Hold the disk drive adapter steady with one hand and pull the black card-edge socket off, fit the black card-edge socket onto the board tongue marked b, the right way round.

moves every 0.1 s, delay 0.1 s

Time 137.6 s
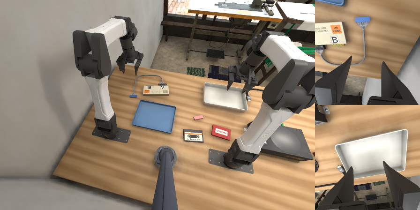C559 R601631350499600497403500523075 L457632384500600498403500523075

hold
R495500501501498501500
R488501502502494501500
R478502504503490502500
R468503506505485504500
R460503509506481505500
R457503509507479505500
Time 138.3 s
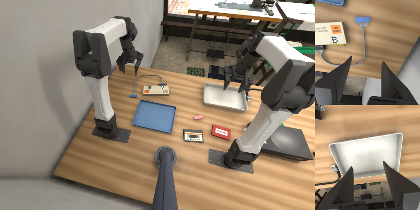C559 R597631351497600499401498515075 L457632384500600498403500523075

R455503509507478505500
R455503508507478506500
R455503508507478506500
R455503507507479506500
R454502508508478505500
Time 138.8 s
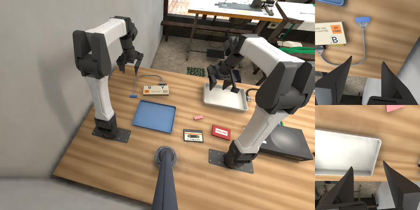C559 R577633355487599507402489481075 L457632384500600498403500523075

R453502508508478505500
R454501508507478506500
R454502508507478506500
R454503509507478506500
R454504509507478505500
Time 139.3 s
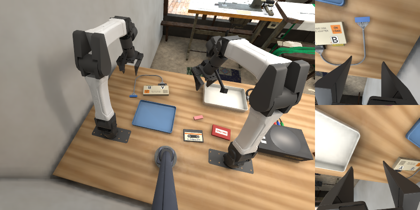C559 R558634359476596512414485451075 L457632384500600498403500523075

R455504509507479505500
R455505509507479505500
R454505510507478506500
R453504509507478506500
R453504509507478506500
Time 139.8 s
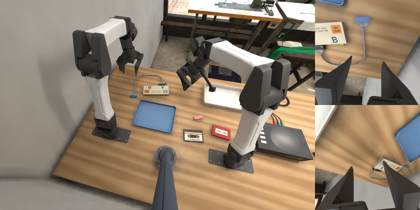C559 R541636362466593513433486428075 L457632384500600498403500523075

R454505508507478506500
R454506509507478506500
R453508510507478505500
R453509510507478505500
R453509509507478506500
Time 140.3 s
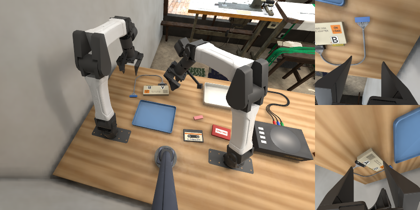C559 R520638366454588509463490408075 L457632384500600498403500523075

R454509508507479506500
R456509508507480505500
R462508507506483504500
R470507505504486503500
R481505502502491502500
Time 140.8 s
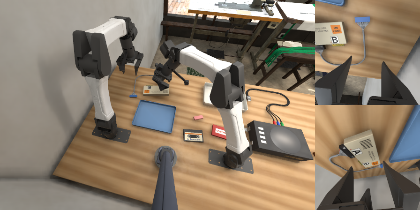C559 R502641370446584503492498400075 L457632384500600498403500523075

hold
hold
R498502499
hold
R498505499
R498509498499498501500
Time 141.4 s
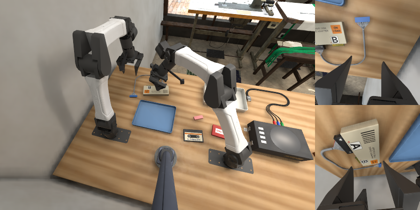C559 R497642371444583501499501400075 L457632384500600498403500523075

R496515498
R494521495498497501500
R496521497
R497517498499498501500
R498511499
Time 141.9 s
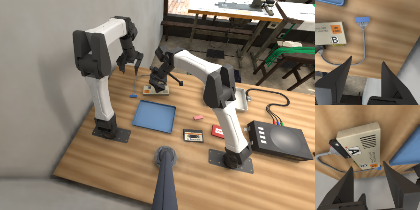C559 R496647370443582499501499400075 L457632384500600498403500523075

hold
hold
R498505498
R498508498499500499500
R498510499
R497512499
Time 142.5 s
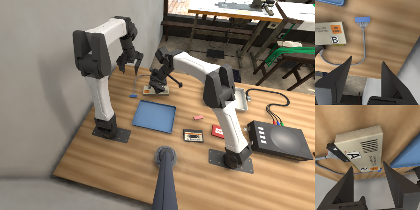C559 R495650370443582498502499400075 L457632384500600498403500523075

R497513499
R496513499500500499500
R496513499
hold
hold
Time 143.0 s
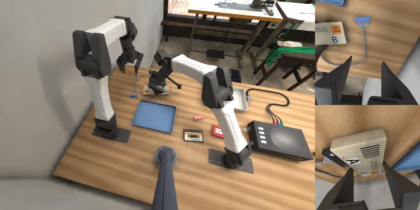C559 R494654370443582498502499400075 L457632384500600498403500523075

hold
R500505499499500499483
hold
hold
hold
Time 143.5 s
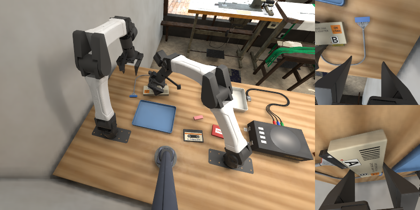C559 R494654370443582498502499400070 L457632384500600498403500523075

R499504499500501499500
R499503500502501499500
R499502500505503499500
R499500501511504499500
R498498502516506499500
R497496503519507499500
R497495503520508499500
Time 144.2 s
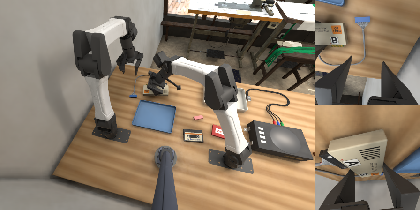C559 R493653370444582509498509400070 L457632384500600498403500523075

R498495503521509498500
R498495503521509498500
R497495502521509497500
R496495502521509497500 L501500500
R496495501521509497500 L507499500500501500500
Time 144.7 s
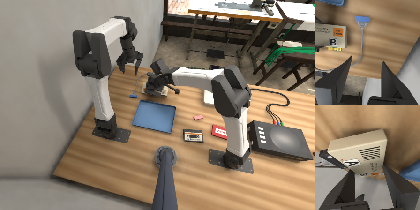C559 R492651371449577539487538408070 L457632384500600498403500523075

R497496501521509496500 L516499500501501500500
R496496500520509496500 L529498501502503499500
R495498499520508495500 L541497500503504499500
R498505495517507493500 L548496499503504499500
R501514492513506491500 L551495498503504499500
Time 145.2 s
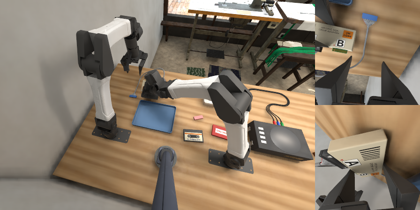C559 R491649372461564566480564426070 L465631384501600500403501525075

R504522490506504491500 L552495496503504499500
R507528489500502491500 L549495495503505500500
R508530489 L541496495502504500500
R509530490 L531497497501503500500
L518499498
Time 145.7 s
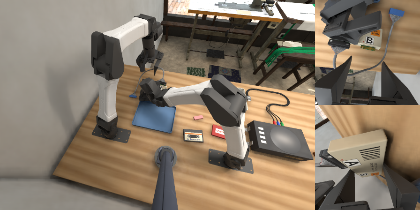C559 R490649371469555578479576438070 L486629382503600504405501532075

L509500499
hold
hold
L506501497500500501496
L513503492
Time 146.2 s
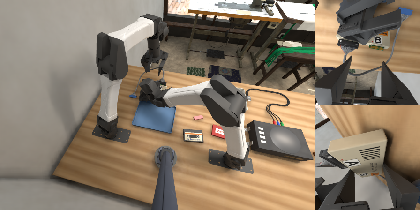C559 R490649371469554578479576439070 L491629381503600504406501533075

L525505485499499501500
L533508481498499502500
L532514483496499503500
L526519487495499503500
L517519493495499502500
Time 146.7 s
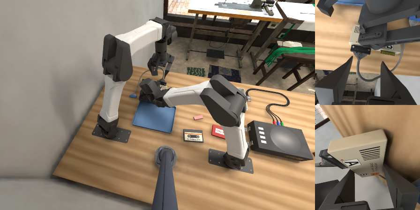C559 R490649371469554578479576439070 L499630376502600503406501533071

L511515497496500501500
L506509500
hold
hold
hold
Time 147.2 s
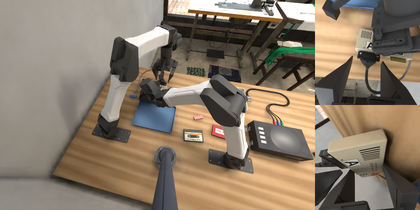C559 R490649371469554578479576439070 L504636374499600497405500532071

L501503501
L500506501501499500500
L499508501
L497508502502499500500
L498504502
L498501502502500499475
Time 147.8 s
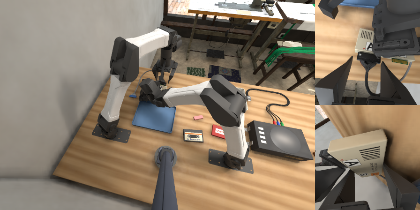C559 R490649371469554578479576439070 L504639375499600498405500532071

hold
hold
hold
hold
hold
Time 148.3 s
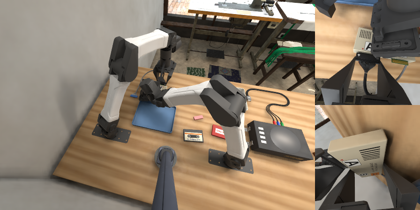C559 R491649371469554578479576439070 L504640375499600500405500532057

R508538483490498493500 L504494509503497494500
R507546475486497492500 L508489517506494489500
R507554468482495491500 L513485526509492484500
R507560461479495491500 L517481532512491482500
R507562460 L517482533515496487500
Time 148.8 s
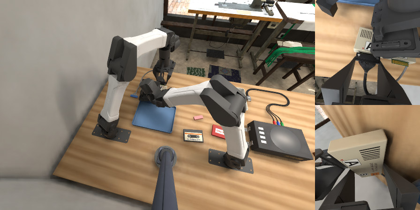C559 R490649371468555578479576438070 L504639376504600498404504528057

R507562460479495491500 L516483532517501494500
L515483531519505499500
L515483531519508502500
L514484530520509503500
L513485529519509503500
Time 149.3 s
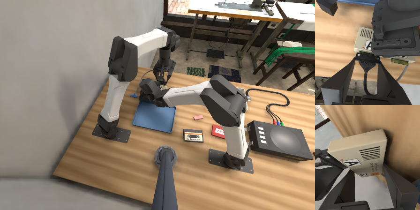C559 R490649370468555578479576438070 L504639376500600500405500531057

L513486528518507500500
hold
L511491523512501496500
hold
hold
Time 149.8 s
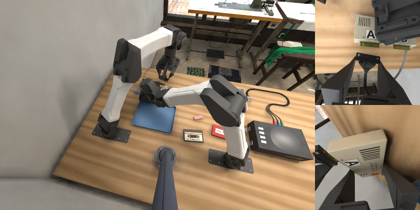C559 R490649370468555578479576438070 L507636381495599513408490539057

hold
hold
R508560462 L493499506501499498500
R509558464480495490500 L483499506498498498500
R511555467482496490500 L471498505495497498500
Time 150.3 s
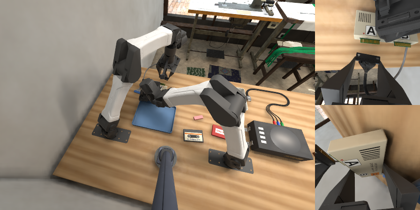C559 R490649370468555578479576438070 L506636383496599515408491538057

R512552471483497490500 L464497505494497498500
R514548475485498490500 L462496504493496497500
R515545479487498489500 L465496504493497497500
R516543481 L471497503494497498500
R516542483488499489500 L476499502496498499500
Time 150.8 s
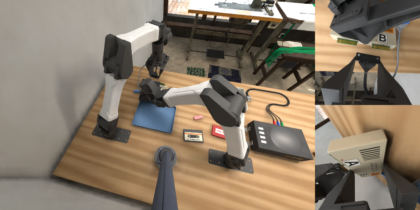C559 R490649371469554578479576438070 L493636385498600505406497534057

L481501500497498499500
L485502498
L489502497
L493501497
hold
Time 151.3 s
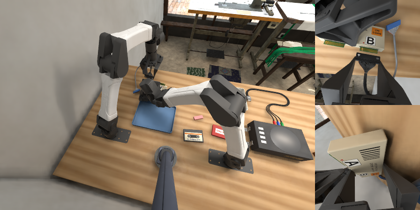C559 R490649371469554578479576438070 L485637385499600501405499532057

L498499499
hold
hold
hold
L501499499
L502500499500500499500
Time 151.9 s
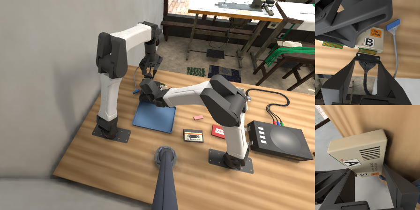C559 R490649371469554578479576438070 L484637384499600501405499532057

L502501498499499499500
L503502498
L502501497
L501500497500500499500
L500500494499500499500
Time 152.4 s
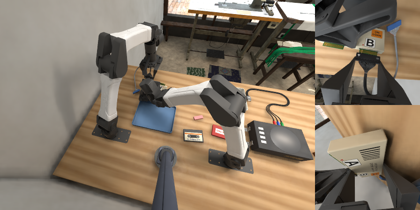C559 R490649371469554578479576438070 L485638383500600500405500531057

L499500493498501500500
L499500493
L499500493497500501500
hold
hold
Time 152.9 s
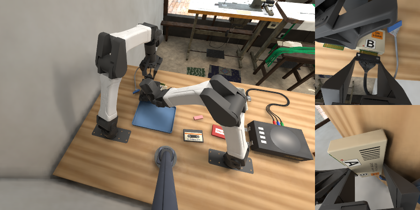C559 R490649371469555578479576438070 L485638383500600500405500532057

R521545484488500487500 L494503481491500504500
R527549485487501486500 L489506469485501507500
R531553485486501484500 L483509456479501510500
R535556486486502482500 L479511445474501512500
R536557486 L475513438469498512500
L473514435466497512500
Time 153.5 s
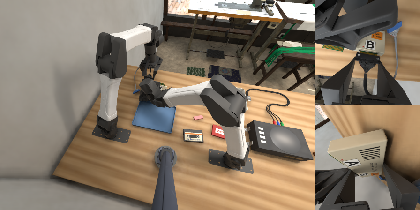C559 R491649371470555578479576439070 L485639382499600498405500532057

L477516436468501515500
L481515440470507518500
L478515439469504517500
L474515438466499514500
hold
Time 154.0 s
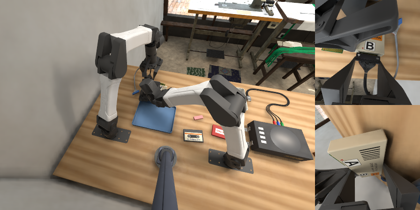C559 R491649371470555578479576439070 L484640381498600499406498534057

L476514440468499514500
L477514441
hold
hold
R533555485486502483500 L482511453475500512500
R529553484486501484500 L487509465481500509500
R526551483486500485500 L492505477488500506500
R522550482486499486500 L497502489494500503500
R520548481486498487500 L502498501500500500500
R517546481487498488500 L506495511506500497500
R517546481 L507494513507500497500
L506494511506500497500
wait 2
L502497505503500499518
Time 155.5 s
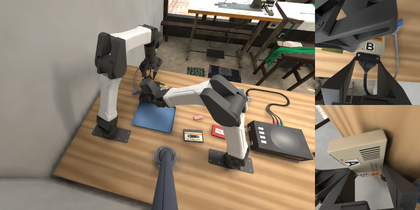C559 R491649371469555578479576438070 L485640382500600499405500532057

L498498500501500500500
L498492497500500500500
R517545482486498489500 L496485496
R515539484485497491500 L490476497
R512532487483495494500 L481470502502501499500
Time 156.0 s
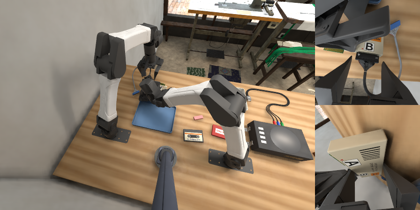C559 R491649371469555578479576438070 L484637381500600499405500532075

R509521492479493497500 L467477511504501498500
R506511495476490501500 L458488518505501498500
R504507494474489502500 L460496517504501498500
R504505492474488502500 L470500512
R504505492475489502500 L483500506
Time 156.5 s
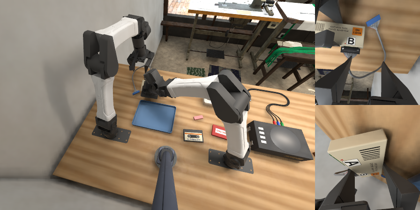C559 R491649373459569560481558421070 L470631386502600504406500533075

R504506494476490503500 L491499502501500499500
R504507497477491503500
R505508499478491503500
R505509499478490502500
R505511499479490502500
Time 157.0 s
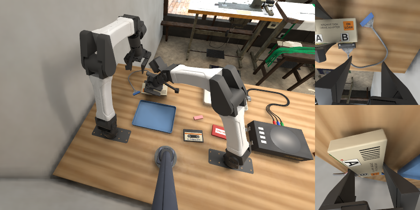C559 R492652371448581527491527404070 L467631387502600504406500533075

R505511498481492502500
R506511497483493501500
R506510496487495500500
R504509497490496500500
hold
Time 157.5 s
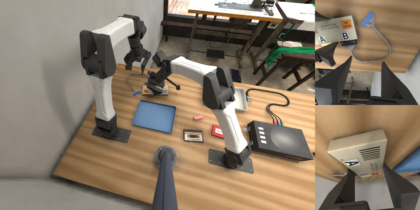C559 R493654371443582502501503400070 L467631387502600504406500533075

hold
hold
R502504500499499500510
R501501500
R503496501500500500500
